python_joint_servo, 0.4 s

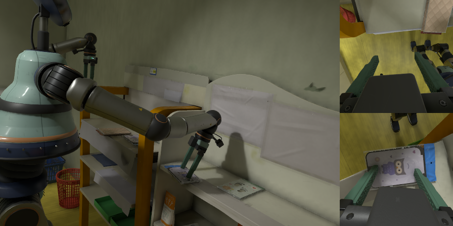R joints 63 35 -50 53 70 -110 -143, 492 -332 925, -31 15 -94, 45 89 0, 80. L joints 129 73 -101 99 -74 114 -152, 369 405 1186, 0 0 -100, 0 -100 0, 80. Torso joints 404. Camera -192 -1009 1321, 63 75 -18, 78 -62 11
right.servo_j([1.096, 0.619, -0.866, 0.917, 1.229, -1.925, -2.488])
right.gripper.move(0.080)
left.servo_j([2.251, 1.280, -1.766, 1.728, -1.297, 1.990, -2.655])
left.gripper.move(0.080)
torso.move(0.404)

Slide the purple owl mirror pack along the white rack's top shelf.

right.servo_j([1.088, 0.628, -0.877, 0.940, 1.225, -1.932, -2.531])
left.servo_j([2.251, 1.278, -1.765, 1.728, -1.297, 1.990, -2.653])
